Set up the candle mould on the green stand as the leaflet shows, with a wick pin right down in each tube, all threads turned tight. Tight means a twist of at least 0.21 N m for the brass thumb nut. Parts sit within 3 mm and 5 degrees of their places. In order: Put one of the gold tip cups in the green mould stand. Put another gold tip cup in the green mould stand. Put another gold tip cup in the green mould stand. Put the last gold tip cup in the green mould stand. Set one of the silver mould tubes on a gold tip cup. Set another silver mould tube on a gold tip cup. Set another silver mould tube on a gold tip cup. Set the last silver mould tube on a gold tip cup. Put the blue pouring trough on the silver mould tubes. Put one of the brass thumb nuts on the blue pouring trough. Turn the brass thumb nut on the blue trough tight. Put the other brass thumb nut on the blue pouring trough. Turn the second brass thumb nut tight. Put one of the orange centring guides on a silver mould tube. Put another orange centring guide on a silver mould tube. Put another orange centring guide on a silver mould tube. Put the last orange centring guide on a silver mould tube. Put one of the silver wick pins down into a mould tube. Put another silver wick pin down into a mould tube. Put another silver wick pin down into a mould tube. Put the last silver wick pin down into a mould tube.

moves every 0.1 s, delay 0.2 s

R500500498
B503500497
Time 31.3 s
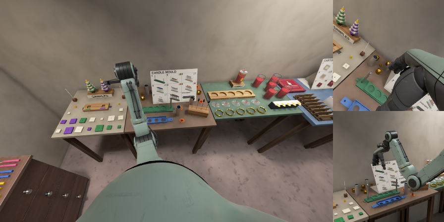C551 R447630391500600500483500598115t519487648i527625649m505626650r484626645e475638308

B509500490
R500501500 B519500479
R501502502 B528499469
B536499460
B543498454
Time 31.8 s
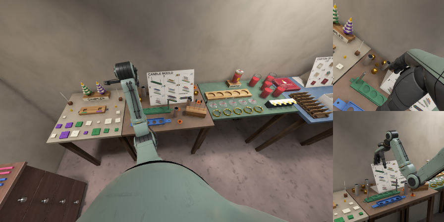C551 R447629393500600500483500598115t519487648i527625649m505626650r484626645e475638312

R499506508 B549498447
R500505507 B554497442
B557497438
B557497438
B556497439
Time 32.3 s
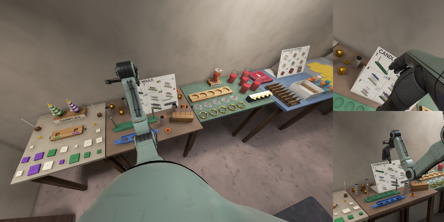C551 R447630395500600500483500598115t519487648i527625649m505626650r484626645e475637313

B555497440
B552497444
B546497450
B540498458
B532499467
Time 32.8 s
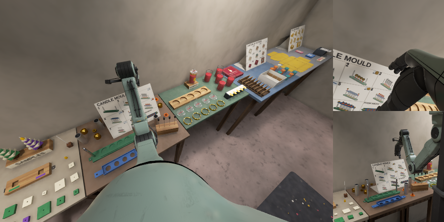C551 R447630395500600499483501598115t519487648i527625649m505626650r484626645e475637312

B523499476
B514499484
R498499497
hold
hold
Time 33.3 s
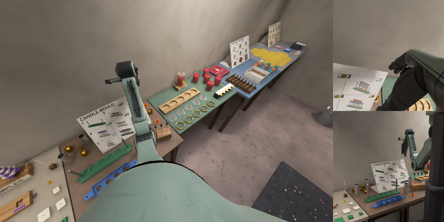C551 R446630395500600500483500598115t519487648i527625649m505626650r484626645e475637312

hold
hold
hold
hold
hold
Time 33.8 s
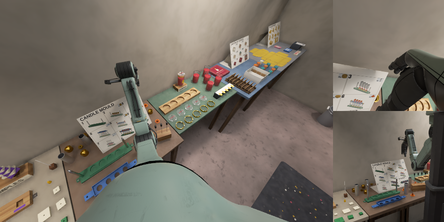C551 R446630395500600500483500598115t519487648i527625649m505626650r484626645e474637313

hold
Ri501500500r500497500
Ri502500500m501500500r500471500
Ri503500500m502500500r501436480
Rm503500500r502431450
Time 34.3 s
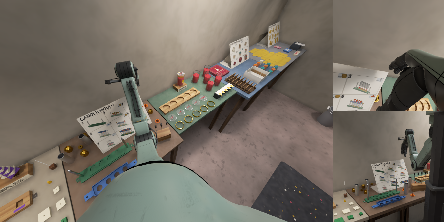C551 R446630395500600500483500598115t519487648i528625649m505626650r484618646e474637313

Rr503454442
Rr502484459
Rr501497483
Rr500499493
R501501500t500502501i500495501m500498500r500501495
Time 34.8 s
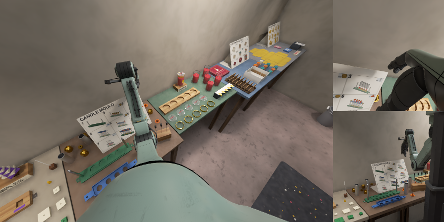C551 R446629395500600500483500598115t519487647i530625649m508626650r487547585e474637313

R506503501500498500500t500505501i500492501m500494500
R511507502500496500500t500509501i500490500m500491500
R517510503500495500500t500511501i500490500m500490500
R521512505500493500500t500510501i500490500m500490500
R523514506500492500500t500506500i500490500m500489500
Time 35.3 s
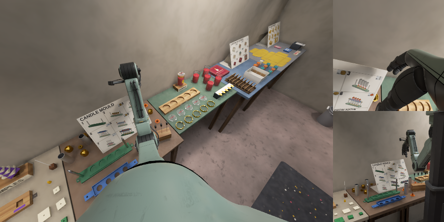C551 R451632396500600500478500597102t520494648i530613650m508617650r487548580e478639312

R524517508500491500500t500504499i500489500m500489500
R523519513500489501500t500502498i500489500m500489500
R520521518500488501500t500506499i500489500m500489500
R514522523500488500500t500509500i500495500m500489500
R507522526501489500500t500510500i500495500m500495500
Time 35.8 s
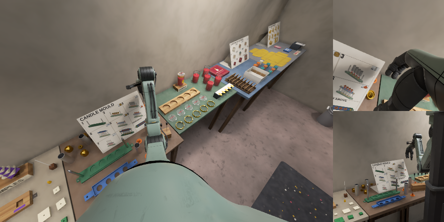C551 R462641401500600500461500592078t520503649i530598650m508602650r487548580e487641312

R501523528501490500500t500511500m500495500
R498524527501490500500t500499500i500499500m500499500
R497527524501492500500t500509499i500494499m500492499r500500498
R497531519501494500500t500501500i501500500m500499500r500500499
R497533512501496500500t500505500
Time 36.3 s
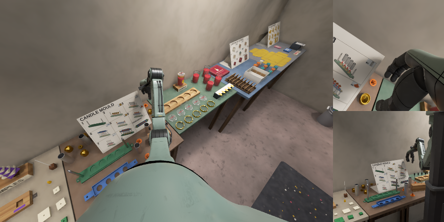C551 R464656416500600499442501582058t520514649i530591650m508592650r487548580e492636318

R498535506501498501500t500507500i500499500m500499500
R498537502t500503500i500501500m500501500r500500501
R499538501501500500500m500501500
R499538500
R499537500
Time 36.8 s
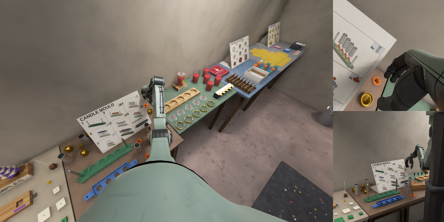C551 R463673420500600499439500579049t520522649i531590650m508590650r487548579e492637317

R499533500
R500530499
R500526499
R500521500
R500516500
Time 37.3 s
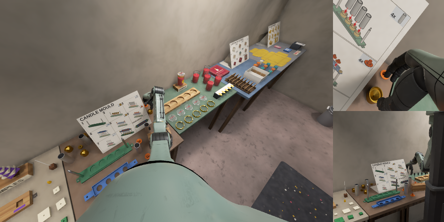C551 R463693420500600499439500579052t520521649i531592650m508591650r487548580e492640314

R500512500
R500506500
hold
hold
R500506500
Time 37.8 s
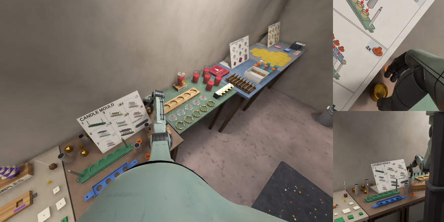C551 R463699420500600500439500579052t520521649i531592650m508591650r487548580e492640314

R500513500
R500515500
R500514500t500501500i500498500m500498500
R500513500t500505500i500495500m500495500
R500511500
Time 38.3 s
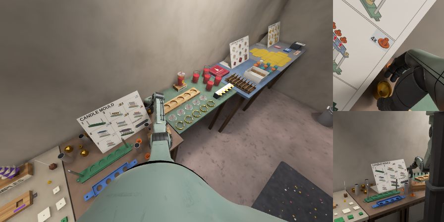C551 R463704420500600500439500579052t520521649i531592650m508591650r487548580e492640314

R500506500i500495500m500495500
Rt500504500i500495500m500495500
Ri500495500m500495500
Rt500499500i500495500m500500499
Rt500503499i500499499m500499499
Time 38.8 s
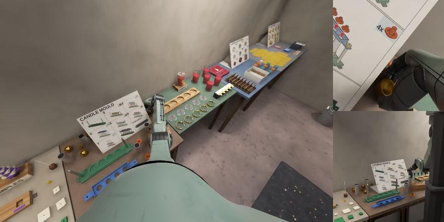C551 R463708420500600500439500579040t520526649i531584650m508585650r487548580e492639315

Rt500509498i499498499m500497499r500500497
Rt501513498i499497499m500495499r500500496
Rt501510498
R500499500t501511498i499495499m500494498r500500496
R500492500t500510498
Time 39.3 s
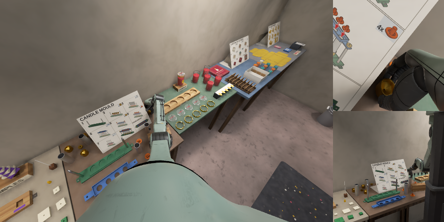C551 R463708420500600500439500579038t520527648i531584650m508584650r487548576e492639314

R500482500i499494499r500500497
R500470500t500511498r500501497
R500461500r500501497
R500454500r500501497
R500449500r500501497
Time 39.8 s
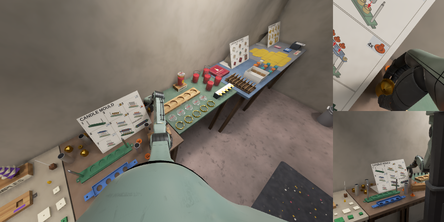C551 R463696420500600500439500579038t520527648i530584650m508584649r487549571e492640313

R500447501
R500447501
R499448499r500502499
R499448496
R496454484499499500500
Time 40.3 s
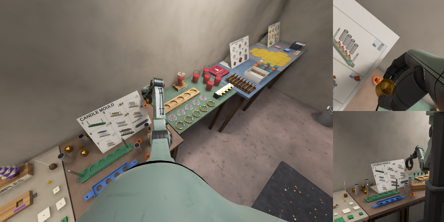C551 R463670420500600501439499579038t520527648i530583650m508584649r487550568e492638316

R493462470
R491475458499498500500
R491485452
R490493450499498500500
R488498449499497500500
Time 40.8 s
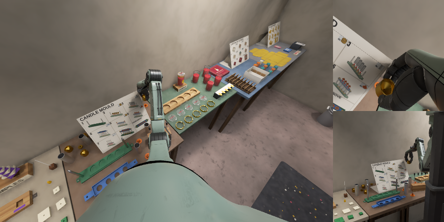C551 R460650403500600501437499578038t520527648i530583650m508584649r487552568e491642312

R487500449
R486500450498498500500
R483500451498498500500
R480500451498498500500
R477501453499497500500
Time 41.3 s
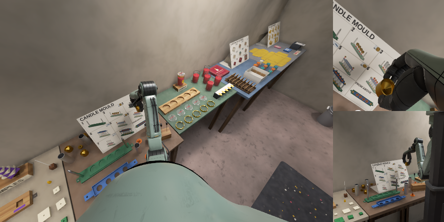C551 R453649378500600501435499576038t520527648i530583650m508584649r487552568e489651299

R473501455
R470500457499498500500
R467501459499498500500
R465504461498498500500
R465508462499497500500
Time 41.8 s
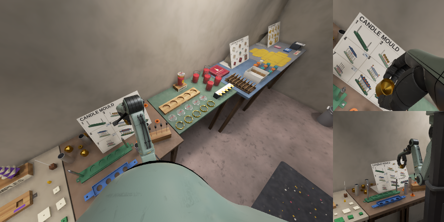C551 R439649353500600502432499573038t520527648i530583650m508584649r487552568e484658284

R467516465
R470524468499498500500
R475534473
R481542479
R487547485500499501500
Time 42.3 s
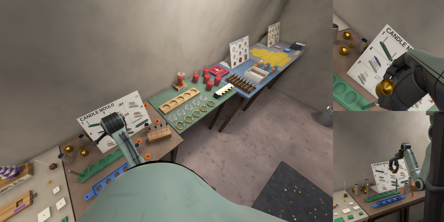C551 R421658334501600500429500571038t520527648i530583650m508584649r487552568e481662270

R491549490
R494551494
R496550496
R498546497
R499539498
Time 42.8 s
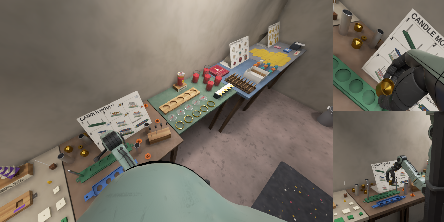C551 R415687327501600500429501570038t520527648i530583650m508584649r487552568e492666252

R500528500
R501518501
R500509501
hold
hold
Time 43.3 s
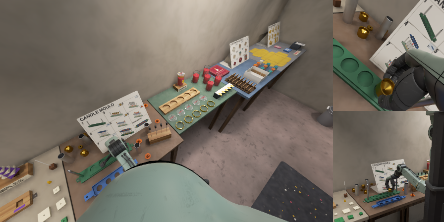C551 R414701326500600500429500570038t520527648i530583650m508584649r487552568e495667248

hold
R501503500
R501507500
R501508500
R500506500
R500503500
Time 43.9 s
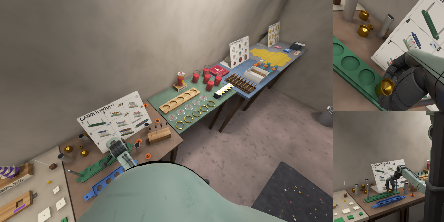C551 R414704326500600500429500570038t520527648i530583650m508584649r487552568e496667247

hold
hold
Rt499505499i500497499m500497499
Rt500499500i500499500m500499500
R500499500i500501500m500501500
hold
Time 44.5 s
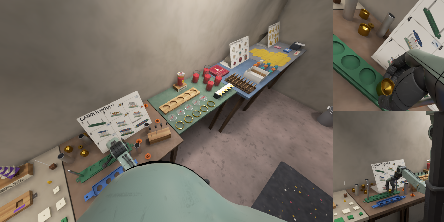C551 R414705326500600500429500570038t520526648i531583650m508584649r487552568e496667247

Rt501500500i500502500m500501500
Rt500499500m500502500
Rt500495500i500505500m500506500r500500501
Rt500495500i500506500r500498505
Rr500499506
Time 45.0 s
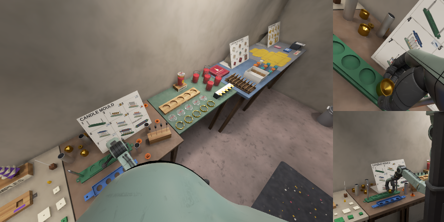C551 R414704326500600500429500570044t520524648i531586650m508588649r487552568e496667247

Rt500499500r500499506
R500494500r500499506
R500485500r500498505
R499477500r500498504
R497472499
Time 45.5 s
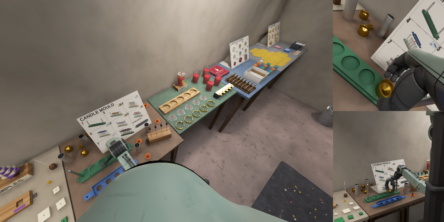C551 R414701326500600500429500570052t520520648i531591650m508591649r487550577e496667247

R491465498500502500500
R485458496500503500500r500500501
R478456494499504499500
R474457493499505499500
R471459492500506500500
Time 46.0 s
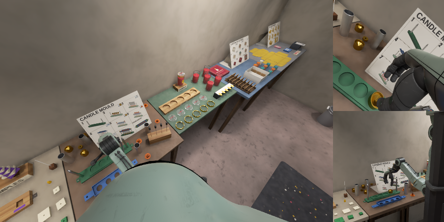C551 R408681325500600500432500573052t520520648i531591650m508591649r487548580e487666255

R469460491500507500500
R467461491500507500500
R465463490499508500500
R462467489499509500500
R459472489500511500500
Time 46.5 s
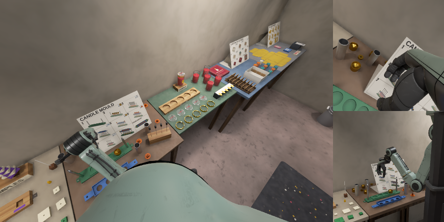C551 R391659320500600500443500582052t520520648i531591650m508591649r487548580e466660264

R456482491500513499500
R455491495500515500500
R456496509500516500500
R460499524500517500500
R466500536501516501500
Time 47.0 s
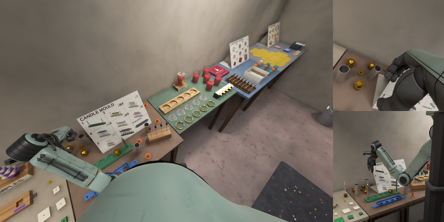C551 R367651318501600500466501594052t520520648i531591650m508591649r487548580e443648267

R471500542501514501500
R475500543501513501500
R478500543501512501500
R481502539501511501500
R484503534501510502500
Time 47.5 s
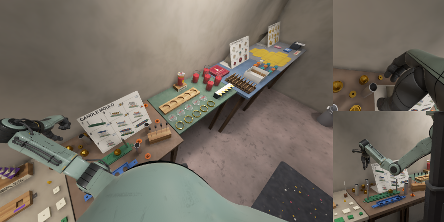C551 R352651336501600499491501600052t520520648i531591650m508591649r487548580e429634275

R485503531501508502500
R487507528501507501500
R490516523501506501500
R491522520501505501500
R494528514500503501500
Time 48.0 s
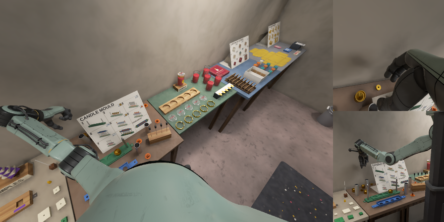C551 R342654354501600500509500600052t520520648i531591650m508591649r487548580e419615285

R498533506500501501500
R501532502
R501523501
R501513500
R501506500
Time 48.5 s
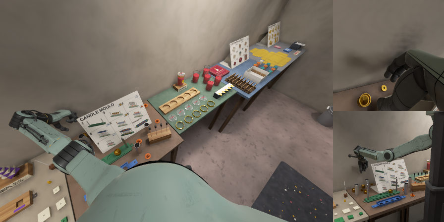C551 R341668358500600500512500599052t520520648i531591650m508591649r487548580e417611287

hold
hold
hold
R500502500
R500508500e500508500
R500515500e500517500
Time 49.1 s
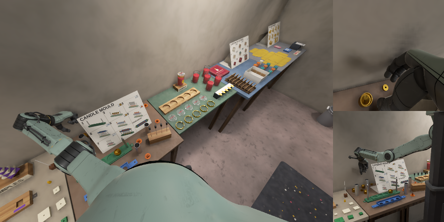C551 R341671358500600500512500599052t520520648i531591650m508591649r487548580e418612287

R500522500e500521500
R500526500e500520500
R500523500e500519500
R500519500e500519500
R500518500e500520500
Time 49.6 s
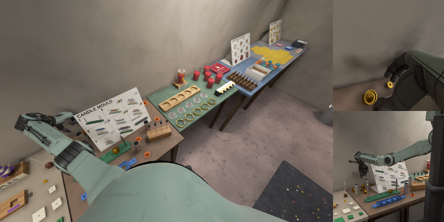C551 R341673358500600500512500599052t520520648i531591650m508591649r487548580e418611287

R501520500e500521500
R500521500e500520500
R500519500e500520500
R500519500e500520500
R500517500e500520500
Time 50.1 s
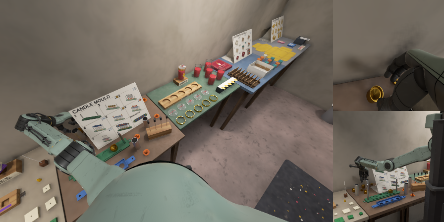C551 R341672358500600500512500599052t520520648i531591650m508591649r487548580e418612287

R500511500e500518500
hold
hold
hold
hold
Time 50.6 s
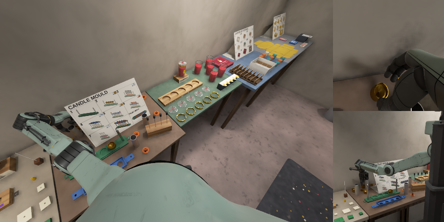C551 R341670358500600500512500599052t520520648i531591650m508591649r487548580e418612287

hold
R500507501
R501513501
R501515501
R500515500t500502500i500498500m500499500
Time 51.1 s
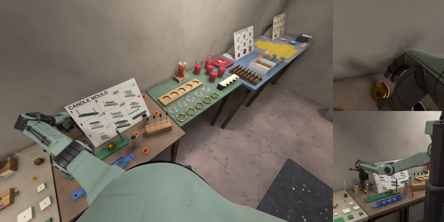C551 R341673358500600500512500599052t520520648i531591650m508591649r487548580e417611287

R500514500t500505500i500495500m500496500
R500511500
R500506500t499504500i500495500m500496500
Rt499503500i500495500m500496500
Rt500503500i500495500m500496500
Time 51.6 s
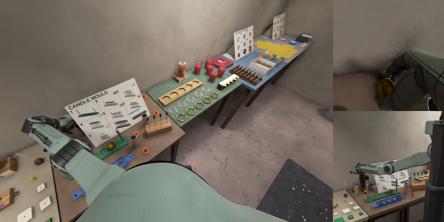C551 R341680358500600500512500599044t520525648i531587650m508588649r487548580e417610288

Rt500499500i500499500m500496500
Ri500501500m500496500
Rt500505499i500497499m500499499r500500499
Rt501511498i499495499m500498499r500500497
Rt501509499m500499499r500500496
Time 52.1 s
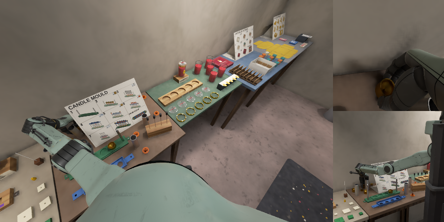C551 R341680358500600500512500599041t519524649i531584650m508583650r487548580e417610288

Rt501509499m500497499
Ri500495499r500500497
Rt501509499m500496499r500500497
Ri500494499r500500497
Ri499494499r500501497
Rt501510498r500501497
